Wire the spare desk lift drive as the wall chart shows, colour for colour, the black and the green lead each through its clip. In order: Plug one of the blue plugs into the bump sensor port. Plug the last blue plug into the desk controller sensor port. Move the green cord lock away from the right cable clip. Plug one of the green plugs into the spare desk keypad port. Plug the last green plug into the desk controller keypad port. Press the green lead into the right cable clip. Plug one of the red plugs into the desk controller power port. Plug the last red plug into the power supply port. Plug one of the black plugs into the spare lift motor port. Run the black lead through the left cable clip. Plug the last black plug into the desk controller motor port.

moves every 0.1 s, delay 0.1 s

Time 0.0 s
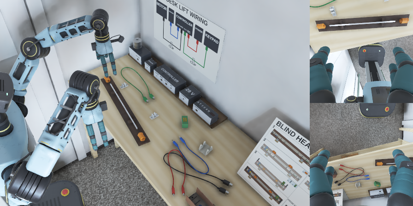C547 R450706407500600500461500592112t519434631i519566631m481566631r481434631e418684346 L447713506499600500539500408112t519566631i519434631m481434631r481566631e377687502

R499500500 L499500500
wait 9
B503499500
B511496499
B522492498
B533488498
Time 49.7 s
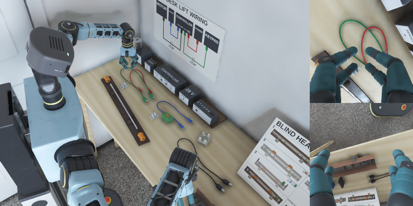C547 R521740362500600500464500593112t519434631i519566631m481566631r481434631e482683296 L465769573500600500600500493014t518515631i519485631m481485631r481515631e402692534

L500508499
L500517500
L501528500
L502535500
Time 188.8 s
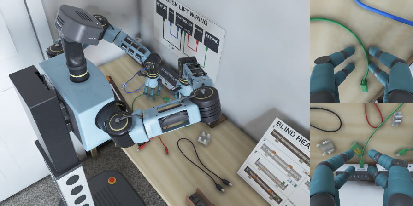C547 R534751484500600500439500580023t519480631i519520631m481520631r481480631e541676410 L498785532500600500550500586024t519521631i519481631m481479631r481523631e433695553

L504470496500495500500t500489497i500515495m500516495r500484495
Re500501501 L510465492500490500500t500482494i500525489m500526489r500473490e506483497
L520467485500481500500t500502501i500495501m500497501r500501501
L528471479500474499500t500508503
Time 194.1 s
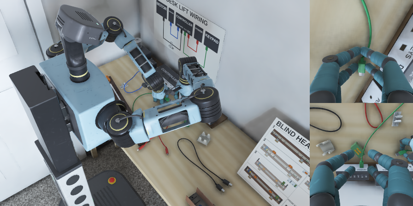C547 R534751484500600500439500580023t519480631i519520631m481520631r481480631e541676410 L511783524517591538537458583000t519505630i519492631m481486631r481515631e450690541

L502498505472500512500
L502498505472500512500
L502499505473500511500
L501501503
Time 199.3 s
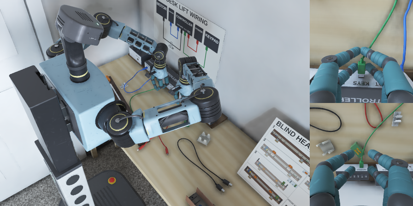C547 R534751484500600500439500580023t519480631i519520631m481520631r481480631e541676410 L507777539498600495438502578000t519505630i519492630m481486631r481515631e437691550

L504499503
L503499503
hold
Lt500498499
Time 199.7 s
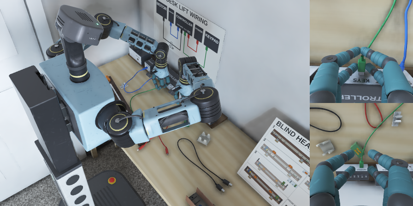C547 R534751484500600500439500580023t519480631i519520631m481520631r481480631e541676410 L508777540498600495438503578000t519505630i519492630m481487631r481515631e438692550

hold
hold
L502500501
L504500503
L506500504
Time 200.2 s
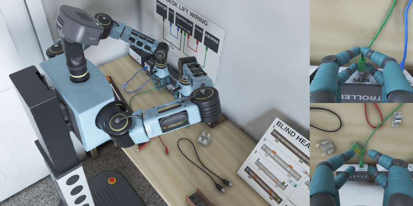C547 R534751484500600500439500580023t519480631i519520631m481520631r481480631e541676410 L508777540498600496438502578000t519505630i519492630m481487631r481515631e439692550

L506499504
L506499504
L506499504
L505499504t500489495i500516492m500517492r500482492
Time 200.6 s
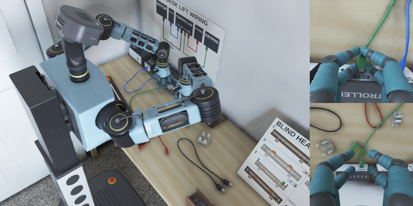C547 R534751484500600500439500580023t519480631i519520631m481520631r481480631e541676410 L510777542498600495438502578000t519505630i519492630m481487631r481515631e440692549

Lt500481489i500528483m500530483r500470483
Lt500477486i500533477m500535477r500465478
hold
Lt499478486
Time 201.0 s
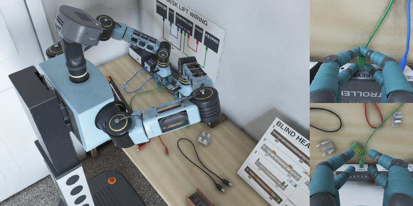C547 R534751484500600500439500579023t519480631i519520631m481520631r481480631e541676410 L511777542498600495438502578000t519503630i519494629m481488631r481513630e441693548

hold
Lt499478486i500533477
L501499501
L500499500i500532478m500533478r500467479
Lt499486492i500523486m500526486r500474486
Lt499502499i500504497m500509496r500491496
L500499500500499500500t500514501i500490501m500495500r500503500
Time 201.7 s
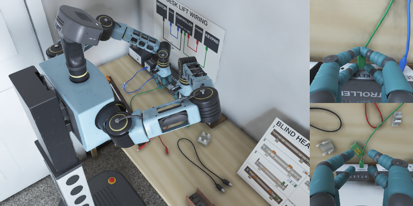C547 R534751484500600500439500580023t519480631i519520631m481520631r481480631e541676410 L511777542498600495438502578000t519503630i519494630m481488631r481513631e441693548

Lt500514501i500488501m500493500r500505500
Li500489502m500493501r500505501
Lt500505501m500494501
Lm500494501r500501501
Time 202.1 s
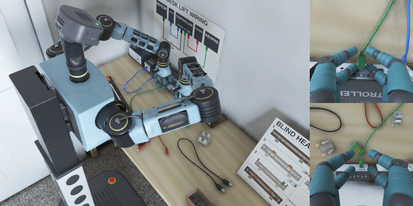C547 R534751484500600500439500580023t519480631i519520631m481520631r481480631e541676410 L510777542498600495438502578017t519517631i519484631m481484630r481518631e441693548

L500499499m500494501
L498501496501500500500r500499500
L494502494501501501500m500494501
L491504492502502501500
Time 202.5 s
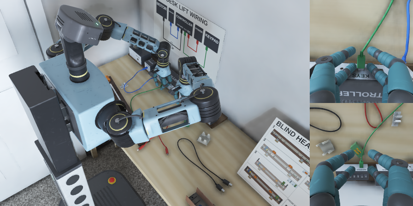C547 R534751484500600500439500580023t519480631i519520631m481520631r481480631e541676410 L510777542498600496438502578021t519519631i519482631m481481631r481519632e440693548

L489504492m500499500
L491503494501502501500m500503500
hold
hold
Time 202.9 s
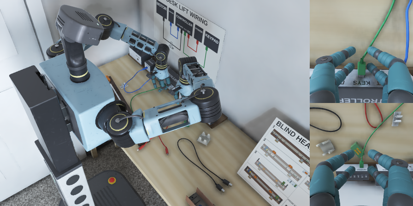C547 R534751484500600500439500580023t519480631i519520631m481520631r481480631e541676410 L508779540497600497439500579021t519519631i519482631m481479631r481519632e439692549

Lt500495500i500505500m500506500r500494500
Lm500506500
Lt500495500i500505500m500506500r500494500
Lt500495500i500505500m500506500r500498500
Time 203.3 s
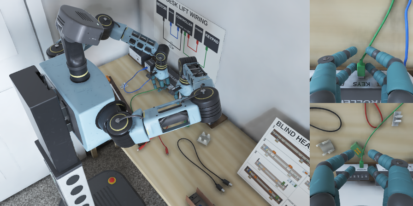C547 R534751484500600500439500580023t519480631i519520631m481520631r481480631e541676410 L507779540497600497440500580013t519515631i519486631m481485632r481515632e439692549

Lt500495500i500505500m500501499r500499499
Lt500494500i500505500
Lt500494500i500505500
Lt500494500i500505500
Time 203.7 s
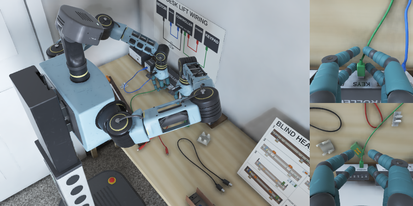C547 R534751484500600500439500580023t519480631i519520631m481520631r481480631e541676410 L507779540497600497440500580002t519509632i519491631m481485632r481515632e439692549

Lt500494500i500505500
Lt500493499i500506500m500501500
Li500507499
Lt500493497i500508497m500506498r500494498
Lt500486492i500520489m500519492r500482492
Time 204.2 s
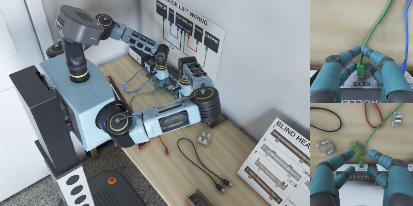C547 R534751484500600500439500580023t519480631i519520631m481520631r481480631e541676410 L507779540497600497440500580000t519505633i519493633m481484632r481515631e439692549

Lt500477486i500531479m500531484r500470484
Lt499473482i500537471m500537477r500464477
hold
Lm500536477
L501499500t500474483
L503499501
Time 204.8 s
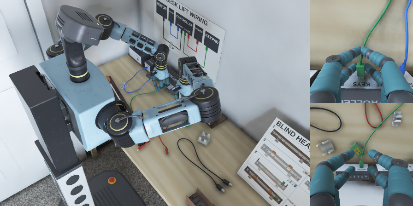C547 R534751484500600500439500580023t519480631i519520631m481520631r481480631e541676410 L507779540497600497440500580000t519504632i519494632m481486631r481511630e439692549

L504499503
L506499504
L507499505
L508499505
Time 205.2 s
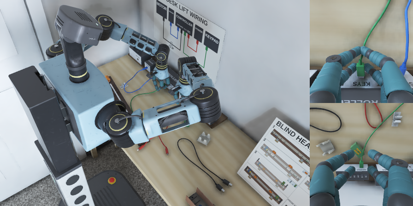C547 R534751484500600500439500579023t519480631i519520631m481520631r481480631e541676410 L508779540496600497440500580000t519504632i519494632m481486631r481512631e440693549

hold
hold
hold
hold
Lt499477485i500533475m500533480r500468480
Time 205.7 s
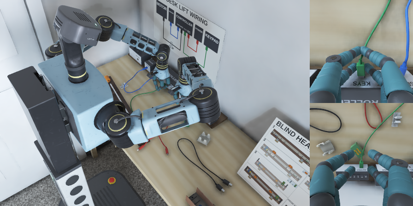C547 R534750484500600500439500579023t519480631i519520631m481520631r481480631e541676410 L508779540496600497440500580000t519504632i519494632m481486631r481512631e441693548

Lt499491493i500517488m500520490r500482491
Lt500508498i500495497m500502498r500500498
Lt500515500i500487499m500495500r500507500
L503499502t500515500r500506500
Lt499513501m500495501r500505501
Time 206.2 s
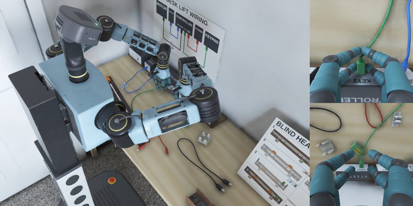C547 R534751484500600500439500580023t519480631i519520631m481520631r481480631e541676410 L510779541496600497439500580003t519510630i519491630m481485630r481515631e442693548

Lt499509501m500498501
Lt499506501m500499500r500501500
L498499499t500499500r500499500
L496499497t500496500
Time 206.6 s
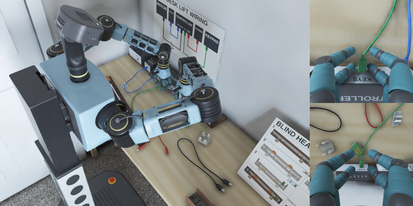C547 R534751484500600500439500580023t519480631i519520631m481520631r481480631e541676410 L510779542497600497440500580026t518523631i519481631m481481631r481520631e441693548

L494499496500500501500
L492499495t500497500
L493499495
hold
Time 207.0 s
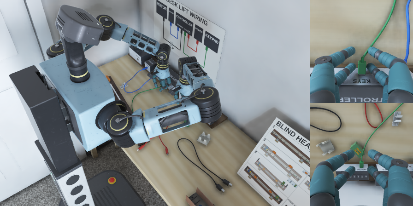C547 R534751484500600500439500580023t519480631i519520631m481520631r481480631e541676410 L509779541496600497440500580022t518519631i519481631m481481631r481519631e441693548

hold
hold
Lt500495500i500504500m500505500r500495500
hold
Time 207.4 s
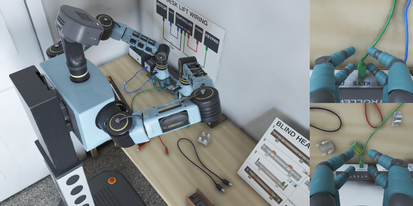C547 R534751484500600500439500580023t519480631i519520631m481520631r481480631e541676410 L508779540496600497440500580021t518518631i519481631m481481631r481518631e440692549

Lt500495500i500504500r500495500
Lt500495500i500504500m500505500r500500499
Lt500495500i500504500m500500501r500501499
Lt500495500i500504500m500499500r500501500
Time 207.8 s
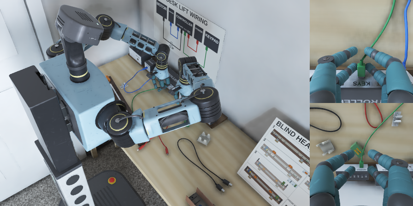C547 R534751484500600500439500580023t519480631i519520631m481520631r481480631e541676410 L508779540496600497439500580010t518512631i519486631m481486631r481516631e440692549

Lt500495500i500504500m500499499
Lt500495500i500504500m500500499
Lt500495500i500504500
Lt500498500i500504500
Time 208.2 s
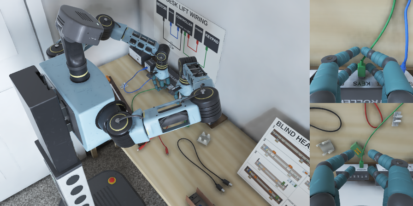C547 R534751484500600500439500580023t519480631i519520631m481520631r481480631e541676410 L508779540496600497440500580000t518506631i519490631m481485631r481517631e440692549

Li500505500
Lt500497498i500504498m500503499r500495498
Lt500495498i500505498m500505499r500493498
L501499501r500494498
L502499502m500504499
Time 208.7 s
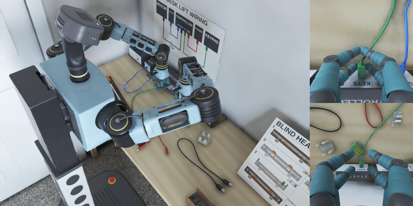C547 R534751484500600500439500580023t519480631i519520631m481520631r481480631e541676410 L508779540496600497440500580000t518505631i519492631m481486631r481515631e440692549

L504499502
L504499503i500505498
L505499504
L504499504500500500500
